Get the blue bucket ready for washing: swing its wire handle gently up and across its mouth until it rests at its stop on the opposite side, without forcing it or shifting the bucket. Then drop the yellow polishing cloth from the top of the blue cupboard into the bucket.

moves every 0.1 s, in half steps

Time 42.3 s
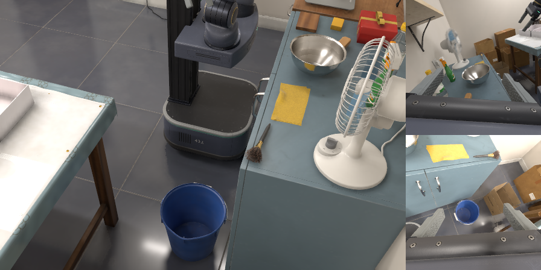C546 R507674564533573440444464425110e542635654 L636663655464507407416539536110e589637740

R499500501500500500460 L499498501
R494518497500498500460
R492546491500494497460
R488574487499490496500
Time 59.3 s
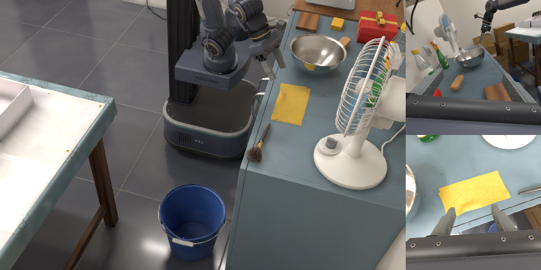C546 R572710524548582470447500415066e505667610 L637695655464507407415539536110e589669740

hold
hold
R497498503
R503506497
R513522491
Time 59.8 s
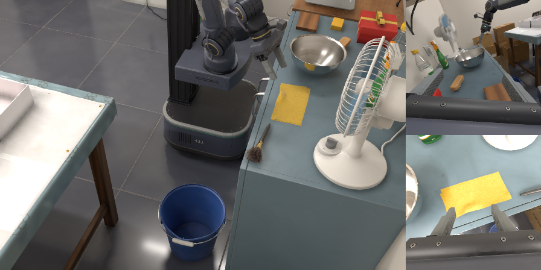C546 R572709524549582470448500415066e506667610 L637695655464507407415539536110e589669740

R525540483
R532550479
R536552478
R535554476
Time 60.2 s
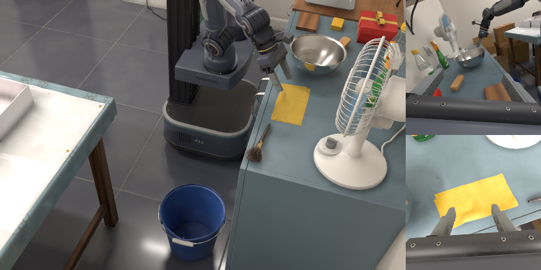C546 R579720520549582470447500415066e512667605 L637695655464507407415539536110e589669740

R532552479
R522546486
R515536492
R507528496
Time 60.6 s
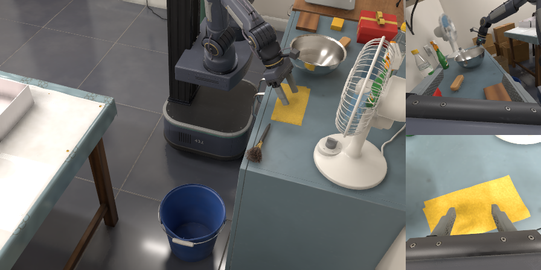C546 R585730516549582470447500415066e519667601 L636695655464507407415539536110e589669740

R501520499
R500512500
R499506501
hold
hold
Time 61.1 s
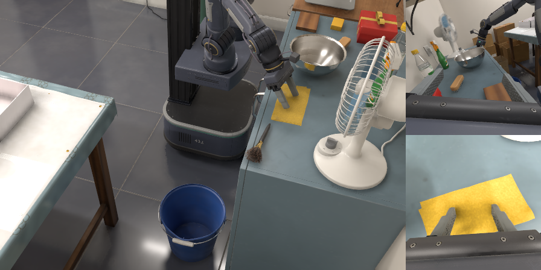C546 R585732515549581469447500415066e520667600 L637695655464507407415539536110e589669740

R499508501501500501490
R499508501501500501490
R500508503501500501490
R500508503501500501490
R499508501501500501490
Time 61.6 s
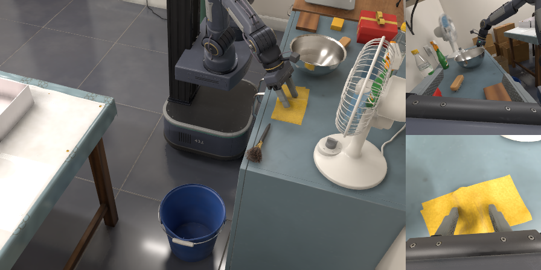C546 R585732515549581469447500415056e520667601 L636695655464507407415539536110e589669740

R499508501501500501490
R499508501501500501490
R500508503501500501490
R500508503501500501490
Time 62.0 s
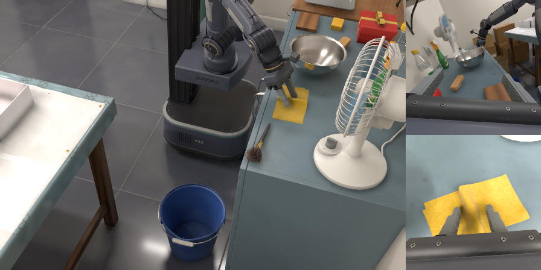C546 R585732515549581469447500415046e520667601 L637695655464507407415539536110e589669740

R499508501501500501490
R499508501501500501490
R499508501501500501490
R499508501501500501490
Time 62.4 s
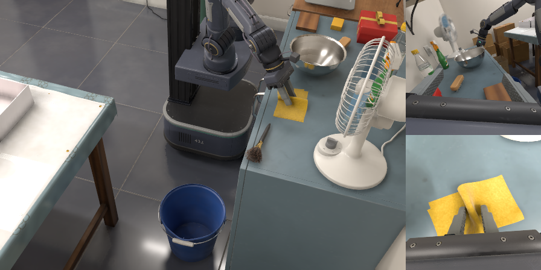C546 R585732515549581469447500415027e520667601 L637695655464507407415539536110e589669740

R499508501501500501490
R499508501501500501490
R500508503501500501491
R500508503501500501495
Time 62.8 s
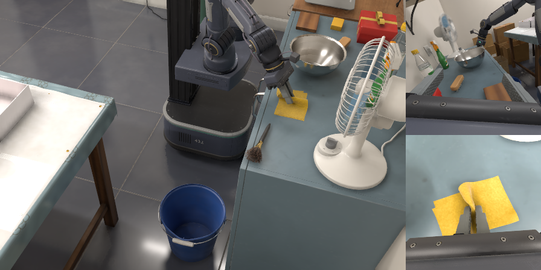C546 R585732515549581469447500415008e520667601 L636695655464507407415539536110e589669740

hold
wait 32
R499500501
R497486503
R496462504
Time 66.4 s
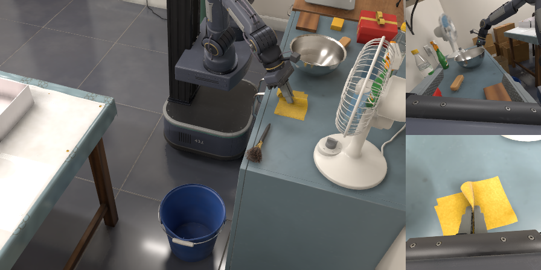C546 R585732515549582469447500415003e520667601 L637695654464507407415539536110e589670740

R490438509
R481428515
R475430520
R469436523
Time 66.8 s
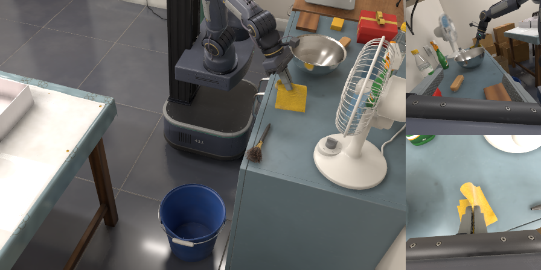C546 R583720517549582469447500415003e514667604 L636695655464507407415539536110e589669740

R468448524
R476468519
R490486509
hold
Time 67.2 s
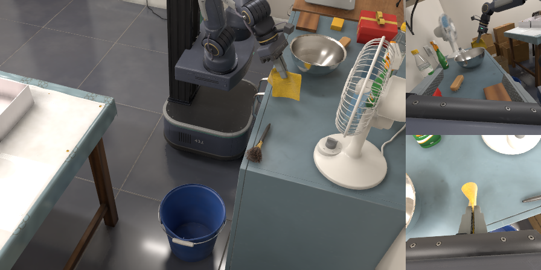C546 R577711522549582469447500415003e509667607 L636695655464507407415539536110e589669740

hold
hold
hold
hold
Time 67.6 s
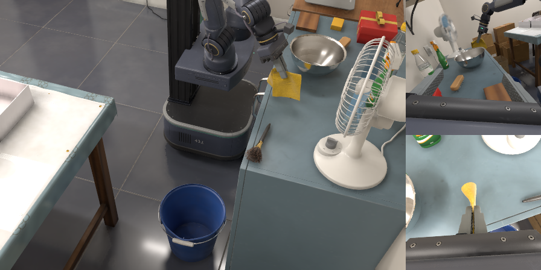C546 R577711521549582470447500415003e510667607 L637695655464507407415539536110e589669740

hold
hold
hold
R493498504
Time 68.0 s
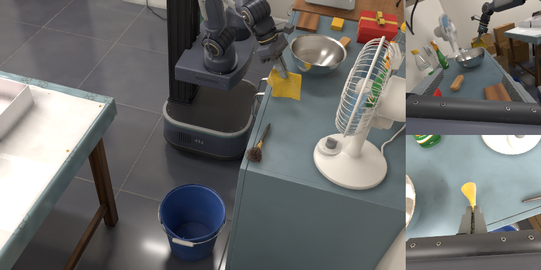C546 R577711521549582470447500415003e510667607 L637695655464507407415539536110e589669740

R470502511500502500500
R438508518500504500500
R413518523500508500500
R400528523500508500500
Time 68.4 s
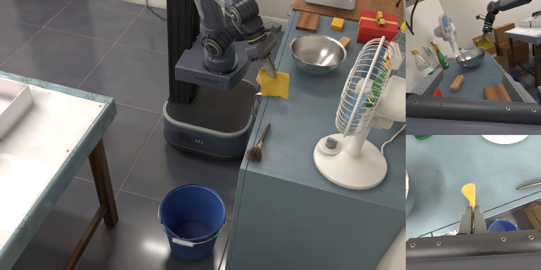C546 R566713524548582468444500417003e502667613 L636695655464507407416539536110e589669740

R397540520500508500500e445514547
R396552516499510501500
R405562511499510501500
R408572505501510501500
